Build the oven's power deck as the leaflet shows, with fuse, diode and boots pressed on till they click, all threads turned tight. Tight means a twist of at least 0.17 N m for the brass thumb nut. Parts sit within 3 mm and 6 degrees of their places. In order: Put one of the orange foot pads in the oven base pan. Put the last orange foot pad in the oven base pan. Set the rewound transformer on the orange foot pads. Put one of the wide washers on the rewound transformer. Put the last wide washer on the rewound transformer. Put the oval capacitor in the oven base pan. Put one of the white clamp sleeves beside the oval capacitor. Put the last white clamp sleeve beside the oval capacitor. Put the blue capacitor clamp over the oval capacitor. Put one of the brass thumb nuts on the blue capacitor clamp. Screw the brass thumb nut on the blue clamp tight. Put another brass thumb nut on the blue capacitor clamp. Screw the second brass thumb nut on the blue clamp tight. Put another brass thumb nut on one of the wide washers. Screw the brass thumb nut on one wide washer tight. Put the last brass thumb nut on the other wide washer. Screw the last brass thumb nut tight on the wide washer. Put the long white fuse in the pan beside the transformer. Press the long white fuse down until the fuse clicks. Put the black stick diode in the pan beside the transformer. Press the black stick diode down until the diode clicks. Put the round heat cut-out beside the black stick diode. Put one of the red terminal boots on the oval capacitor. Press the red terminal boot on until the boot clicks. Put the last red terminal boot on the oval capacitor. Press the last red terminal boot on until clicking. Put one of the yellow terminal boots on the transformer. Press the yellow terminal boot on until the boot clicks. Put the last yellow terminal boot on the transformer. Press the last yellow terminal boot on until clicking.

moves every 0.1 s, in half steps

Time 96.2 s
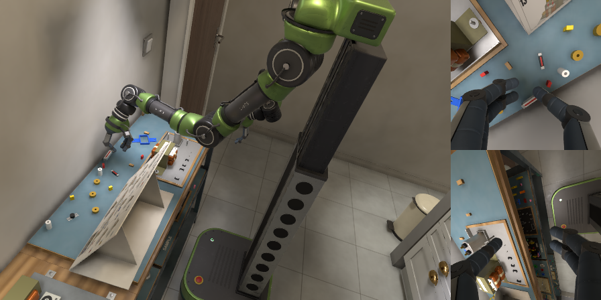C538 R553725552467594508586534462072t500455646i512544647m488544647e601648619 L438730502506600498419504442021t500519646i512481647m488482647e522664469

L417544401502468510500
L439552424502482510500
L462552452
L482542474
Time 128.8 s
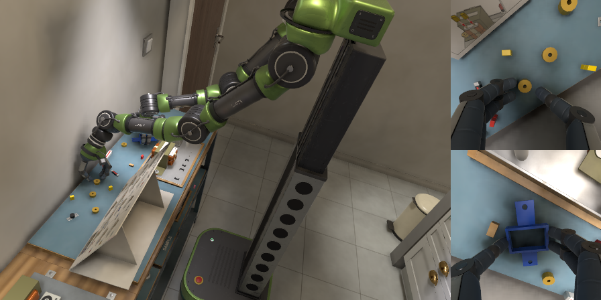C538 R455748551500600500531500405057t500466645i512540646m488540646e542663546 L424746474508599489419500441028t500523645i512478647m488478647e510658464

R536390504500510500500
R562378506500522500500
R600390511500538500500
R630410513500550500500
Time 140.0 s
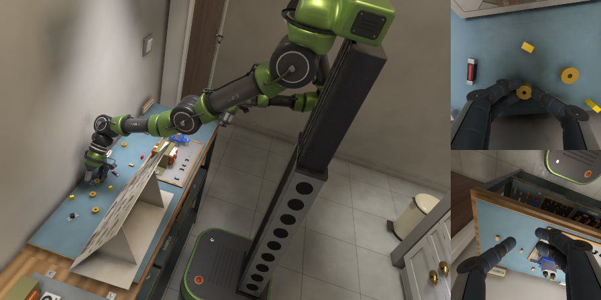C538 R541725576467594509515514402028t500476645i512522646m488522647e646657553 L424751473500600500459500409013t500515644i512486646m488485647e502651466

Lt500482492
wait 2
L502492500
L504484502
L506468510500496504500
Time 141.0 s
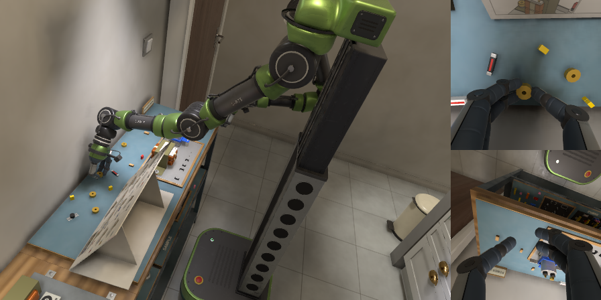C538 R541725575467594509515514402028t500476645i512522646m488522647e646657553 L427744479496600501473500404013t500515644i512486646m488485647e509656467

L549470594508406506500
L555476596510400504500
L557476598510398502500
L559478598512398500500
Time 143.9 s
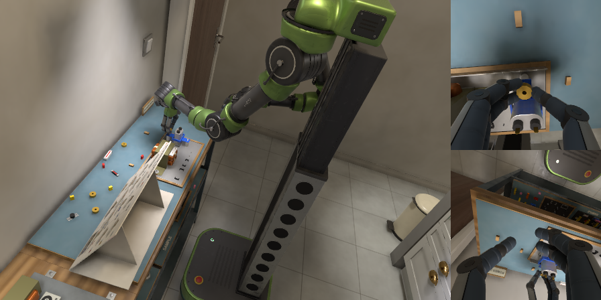C538 R541725576467594509515514402028t500476645i512522646m488522647e646657553 L483738558500600500541500591013t500516644i512486646m488485647e532665479

L500504498498500500500
L500506498
L500506498
L500508496
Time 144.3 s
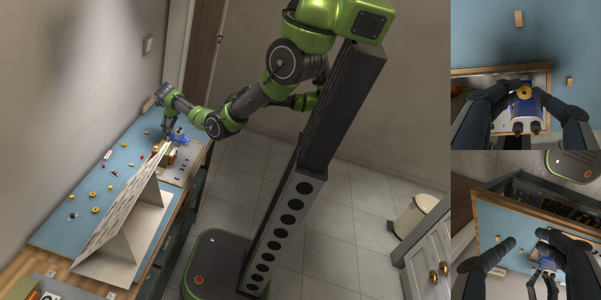C538 R541725576467594509515514402028t500476645i512522646m488522647e646657553 L482738559500600500541500591013t500516644i512486646m488485647e532664480

L502508496
L502508496
L502506498
L502504498
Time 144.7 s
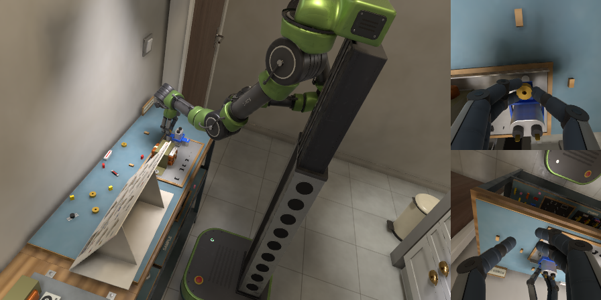C538 R541725576467594509515514402028t500476645i512522646m488522647e646657553 L482740558500600500541500591013t500516644i512486646m488485646e531664480

L502502498
hold
hold
L502500498500516500500i500514495
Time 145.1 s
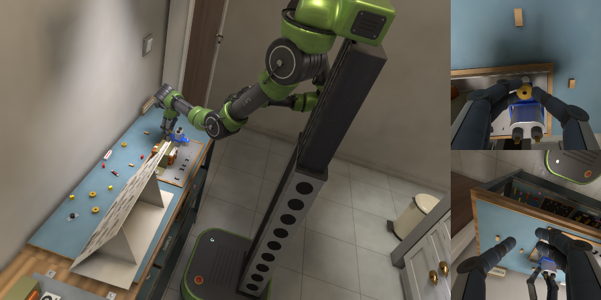C538 R541725576467594509515514402028t500476645i512522646m488522647e646657553 L482740558500600499541501591013t500516644i512487646m488485646e531664480

L502500498500532500500t500484493i500513495m500516493
L502500498500542500500
L502500498500544500500t500488495i500510496m500512495
L504500498500532500500t500496499i500503499m500504499
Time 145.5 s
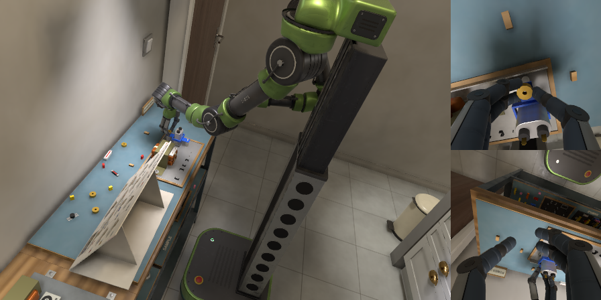C538 R541725576467594509515514402028t500476645i512522646m488522647e646657553 L482740558500600499558501581013t500516645i512487646m488485646e529662483

Lt500501500i500499500m500499500
Lt500502500i500498500m500498500
L502500498t500503500i500497500m500497500
Lt500504500i500496500m500496500
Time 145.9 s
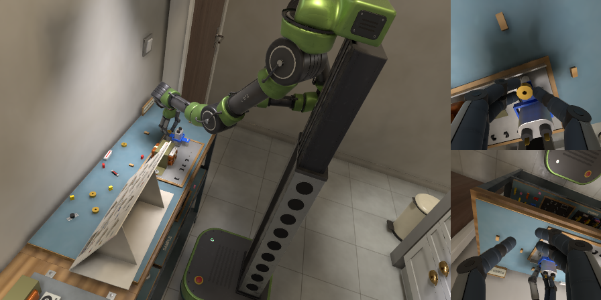C538 R541725576467594509515514402028t500476645i512522646m488522647e646657553 L482741558500600499563501578019t500519645i512483646m488482646e528661484

Lt500511500i500487500m500488500
Lt500509500i500487500m500490500
Li500491500
Li500497500
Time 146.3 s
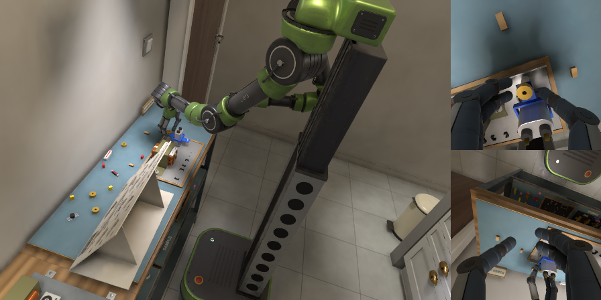C538 R541725576467594509515514402028t500476645i512522646m488522647e646657553 L482741558500600499563501578039t500528645i512471646m488473647e528661484

L500498496500496498500t500501501
L500496494498476494500
L498496490496452488500
L498496488492434484500
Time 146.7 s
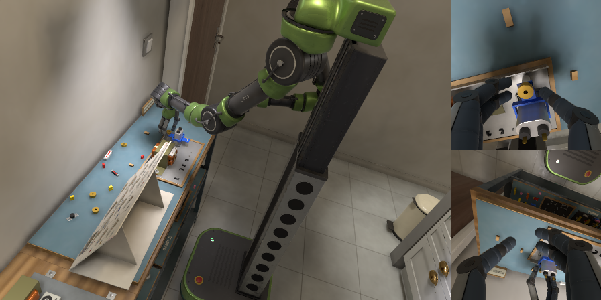C538 R541725576467594509515514402028t500476645i512522646m488522647e646657553 L482740558504600498552500586041t500529646i512471646m488472647e528661483

L498496484492428484500
L494496480494444488500
L494496476
L502498472498484490500
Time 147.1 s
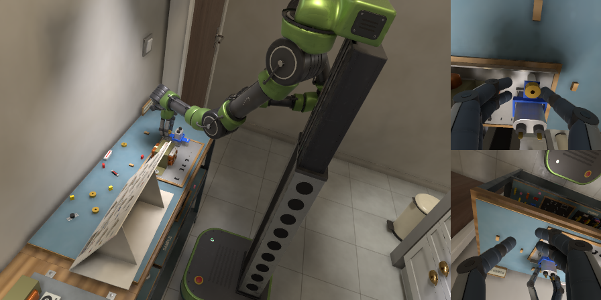C538 R541725576467594509515514402028t500476645i512522646m488522647e646657553 L481740555511599497526500597042t500531646i512471646m488472647e529663480

L512498472496494482500
L520500466494498478500t500497499
L520500458494500480500t500494499
L508500452t500493498
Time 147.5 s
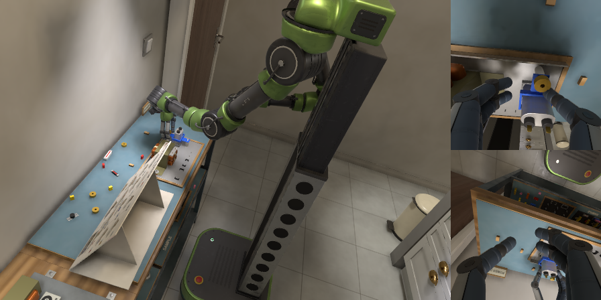C538 R541725576467594509515514402028t500476645i512522646m488522647e646657553 L484740551521598495524500597045t500534646i512471646m488472647e529663479

L490500452498502496500t500491498
L476498472502502510500t500492498
L470498498506500522500t500494499
L472498516508500530500t500499500
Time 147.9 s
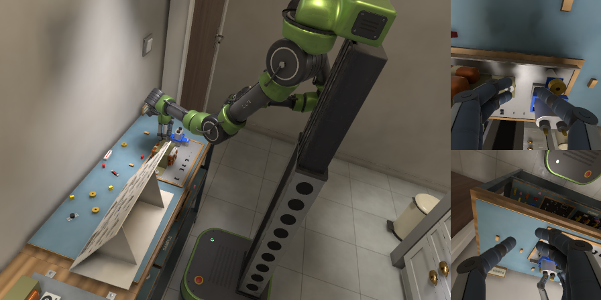C538 R541725575467594509515514402028t500476645i512522646m488522647e646657553 L481740547517599496524500597035t500524644i512471646m488472647e529665476

L474498526508500534500t500502501
L476498532508500530500t500506502
L480500540506500524500t500509502
L496500548t500512503
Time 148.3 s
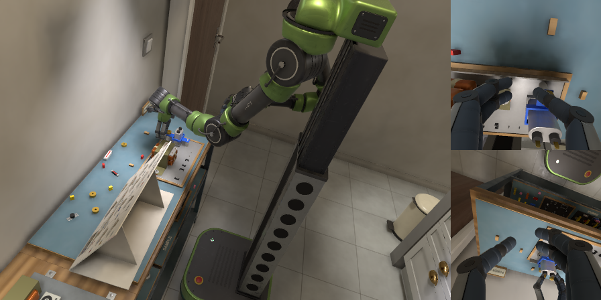C538 R541725575467594509515514402028t500476645i512522646m488522647e646657553 L476740551502600499524500597031t500520643i512471646m488472647e532666475

L514500548502500504500t500515503
L530502526498502490500t500516503
L534500498494502478500t500511502
L532498480492502470500t500501500
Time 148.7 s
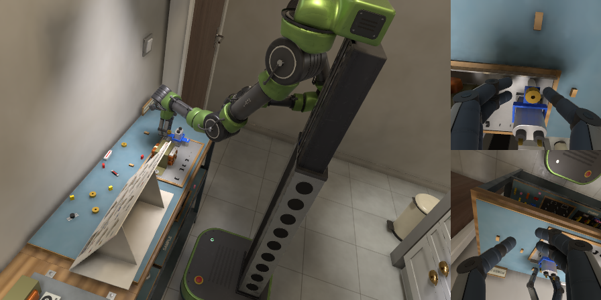C538 R541725576467594509515514402028t500476645i512522646m488522647e646657553 L480740555506600498525501597047t500536647i512471646m488472647e531665478

L528498472492500468500t500495499
L526500466494500472500t500494499
L522500460494500478500t500494499
L508500454t500493499
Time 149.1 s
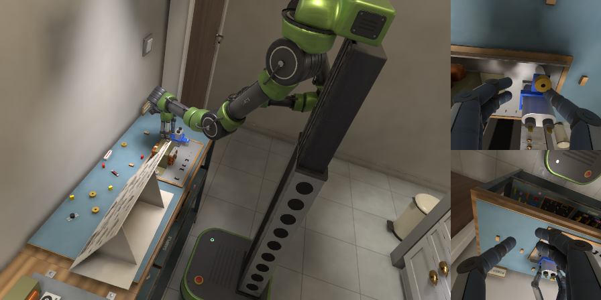C538 R541725576467594509515514402028t500476645i512522646m488522647e646657553 L484740551521598494525500597045t500534646i512471646m488472647e529663479

L490498454498500496500t500492499
L476498474502500510500t500492499
L470498496506498522500t500494499
L472498516508500530500t500498500
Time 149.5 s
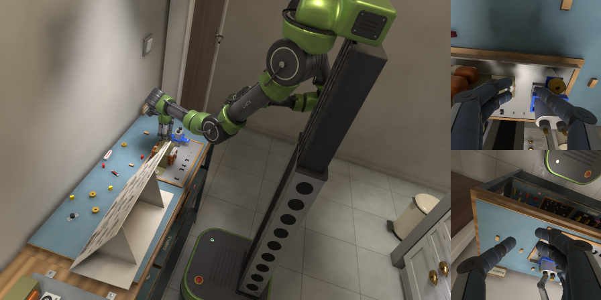C538 R541725575467594509515514402028t500476645i512522646m488522647e646657553 L481740547517599495525500597035t500524645i512471646m488472647e529665476

L472498526510500534500t500502500
L474498534508500530500t500505501
L478500540506500524500t500509502
L494500548t500512503
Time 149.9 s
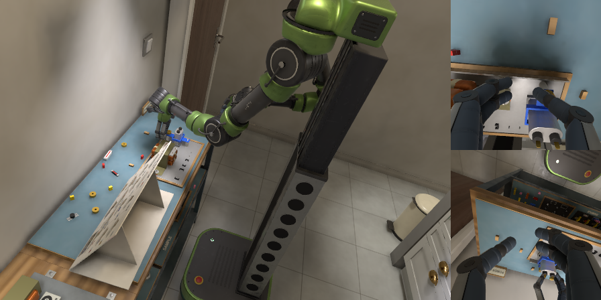C538 R541725575467594509515514402028t500476645i512522646m488522647e646657553 L477740551502600499524500597030t500519643i512471646m488472647e532666475

L514500548502500504500t500515503
L530500528498500490500t500516503
L534500500494500480500t500512501
L524496488494500480500t500502500
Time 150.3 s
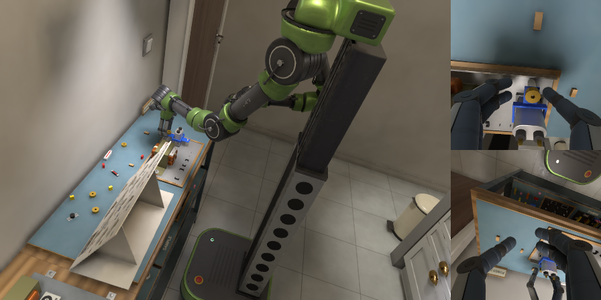C538 R541725576467594509515514402028t500476645i512522646m488522647e646657553 L480740555506600498525501597047t500535646i512471646m488472647e531664479

Lt500496499
Lt500494499
L502500494500500498500
Lt500494499
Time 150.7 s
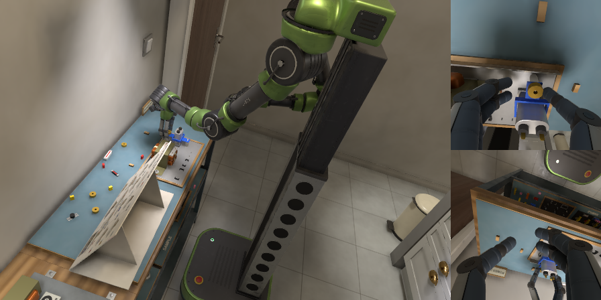C538 R541725576467594509515514402028t500476645i512522646m488522647e646657553 L481740554511599497525500597045t500534646i512471646m488472647e530664479

Lt500493499
L504500494500500500500t500492499
L510500486498500492500
L516502476496500482500t500492499
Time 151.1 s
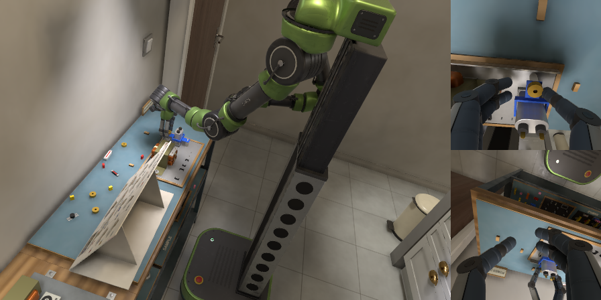C538 R541725576467594509515514402028t500476645i512522646m488522647e646657553 L482740554512599497524500597044t500533646i512471646m488472647e530664479

L520502466496500478500t500491499
L520502456496500480500t500490499
L504500450t500489499
L488500452498500498500t500489498
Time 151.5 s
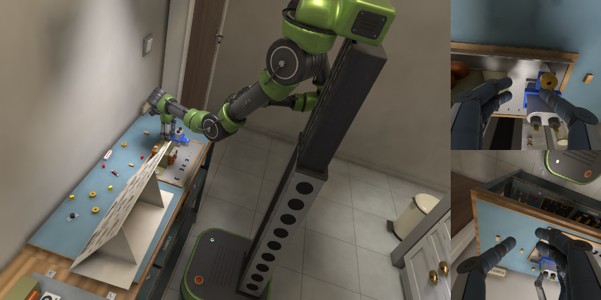C538 R541725576467594509515514402028t500476645i512522646m488522647e646657553 L484740549522597495525500597038t500526646i512471646m488472647e529664478

L476498472502498510500
L474500498504500522500t500500499
L474498518508500530500t500506501
L476498526508500532500t500507501
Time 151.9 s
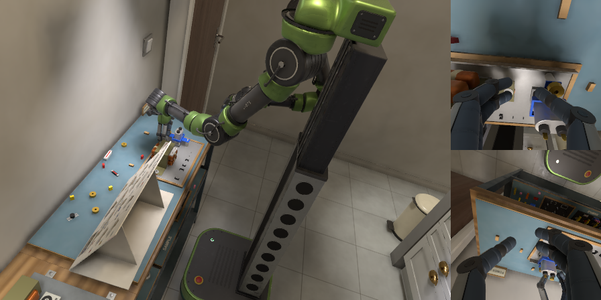C538 R541725575467594509515514402028t500476645i512522646m488522647e646657553 L480741547512599497524500597033t500522644i512471646m488472647e531665475

L476500530508500530500
L478500540506500524500t500510502
L494500548t500513503
L512500548502500504500t500515503
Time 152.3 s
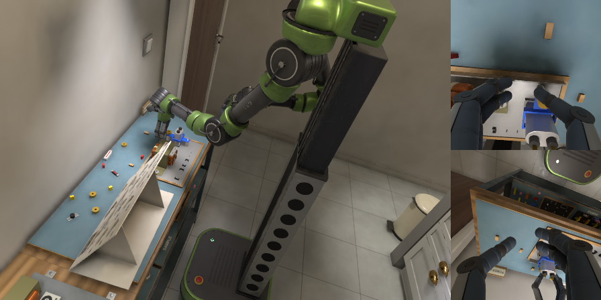C538 R541725575467594509515514402028t500476645i512522646m488522647e646657553 L476740552500600500524500597034t500523644i512471646m488472647e532666476

L530502528498500490500t500516503
L536502500494500478500t500512502
L534498480492500470500t500501500
L530496470492500468500t500495499
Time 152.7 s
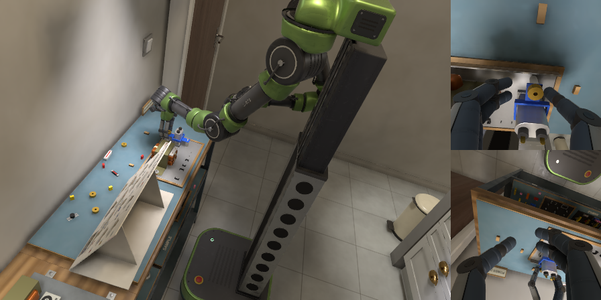C538 R541725576467594509515514402028t500476645i512522646m488522647e646657553 L482741554510599497524500597047t500536646i512471646m488472647e531664478

L526496466494500472500t500493499
L522498460494500478500t500493499
L506498454t500491499
L490498454498500496500t500491499
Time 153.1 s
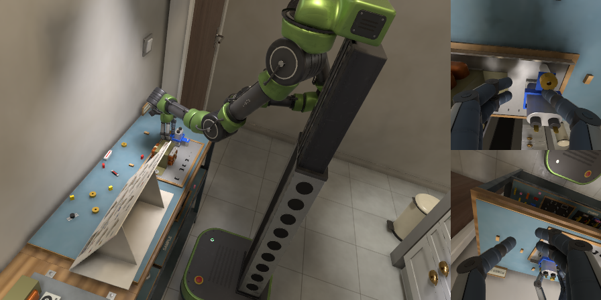C538 R541725576467594509515514402028t500476645i512522646m488522647e646657553 L484740549521598494525500597043t500532646i512471646m488472647e529664478

L476498472502500510500t500492499
L472500496506500522500
L472500516508500530500t500501500
L474500526508500532500t500503500
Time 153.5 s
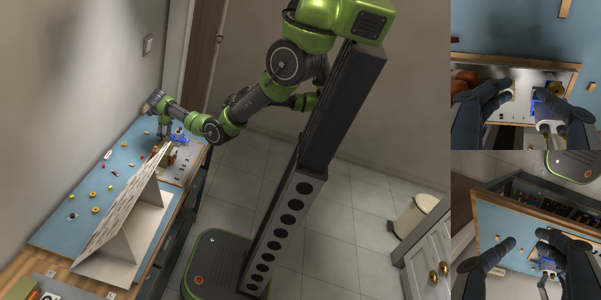C538 R541725575467594509515514402028t500476645i512522646m488522647e646657553 L480741547512599497525500597034t500522644i512471646m488472647e531666475

L476500532508500528500t500506501
L478500540506500522500t500510502
L494500548t500512503
L514502548t500515503
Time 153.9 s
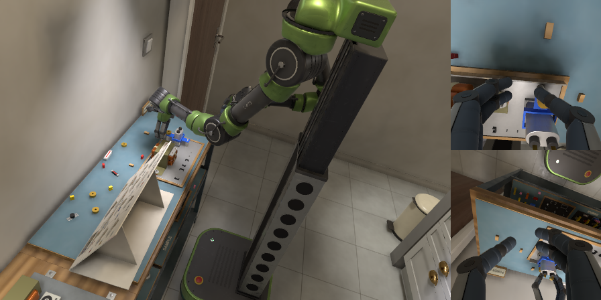C538 R541725575467594509515514402028t500476645i512522646m488522647e646657553 L476740552500600500524500597034t500523644i512471646m488472647e532666476

L530502528498500490500t500516503
L536500500494500478500t500511501
L532496480492500470500t500501500
L528496472492500468500t500495499
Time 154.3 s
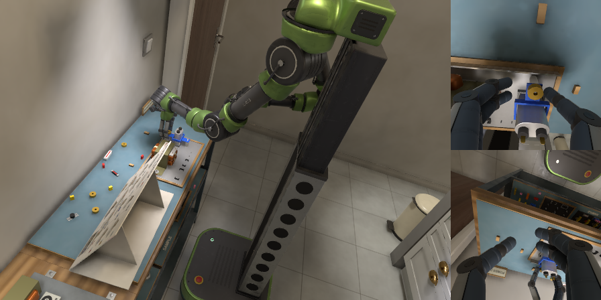C538 R541725576467594509515514402028t500476645i512522646m488522647e646657553 L481741554510599497525500597047t500536646i512471646m488472647e531664479

L526496466494500472500t500494499
L522498460494500478500t500493499
L508498452t500491499
L490498454498500496500t500490499
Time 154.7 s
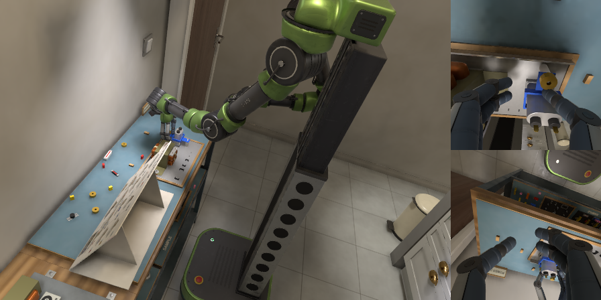C538 R541725576467594509515514402028t500476645i512522646m488522647e646657553 L484740549522597494525500597043t500532646i512471646m488472647e529664478

L476500472502498510500t500491499
L472502498506498522500t500495499
L472502516508500530500t500501500
L476500526508500532500t500503500
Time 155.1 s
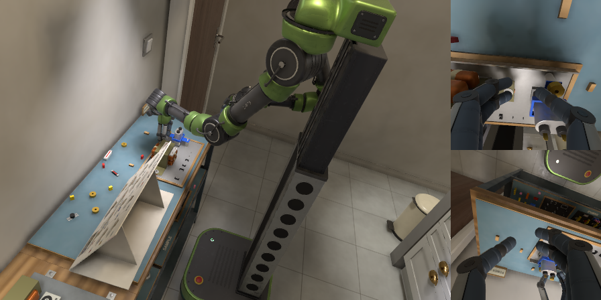C538 R541725575467594509515514402028t500476645i512522646m488522647e646657553 L480741547512599497524500597033t500522644i512471646m488472647e531665475

L476500532508500530500t500507501
L478500540506500524500t500510502
L494500548t500513503
L514500548502500504500t500515503
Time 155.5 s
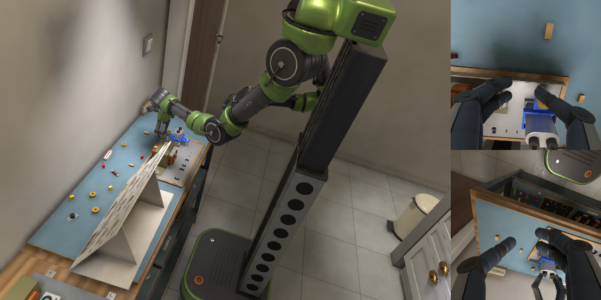C538 R541725575467594509515514402028t500476645i512522646m488522647e646657553 L476741553500600500524500597035t500524644i512471646m488472647e532666476

L530502528498500490500t500516503
L534500500494500480500
L524498486494500480500t500500501
L514496486t500495499
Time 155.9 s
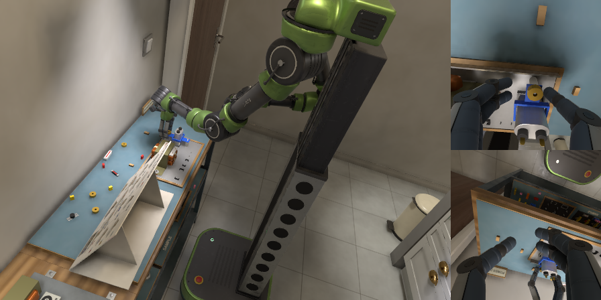C538 R541725576467594509515514402028t500476645i512522646m488522647e646657553 L481741554508600498524500597046t500535647i512471646m488472647e531664478

Lt500493499
hold
Lt500493499
Lt500492498
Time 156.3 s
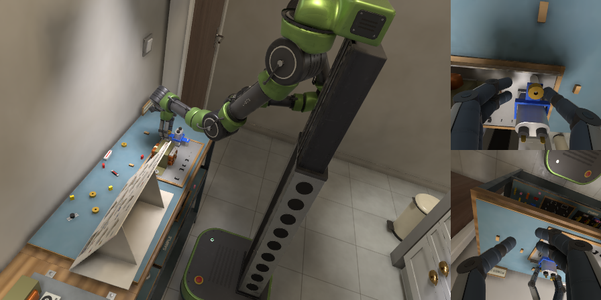C538 R541725576467594509515514402028t500476645i512522646m488522647e646657553 L481741554510599497524500597045t500534646i512471646m488472647e530664479

L504498492500500498500t500491498
L510498486498500490500t500491498
L516498476496500482500t500490498
L522498466496500478500t500489498
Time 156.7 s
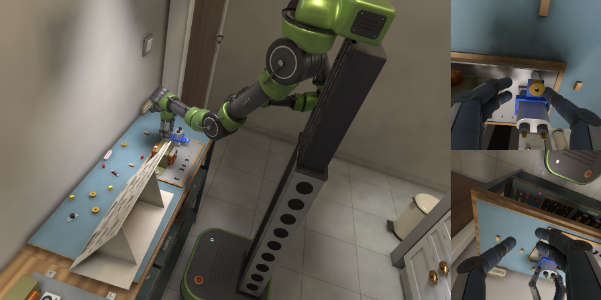C538 R541725576467594509515514402028t500476645i512522646m488522647e646657553 L483741553515599496524500597045t500533646i512471646m488472647e529664479

L520498456496502480500
L506498448t500488498
L488498452498500496500t500489498
L476500474502500510500
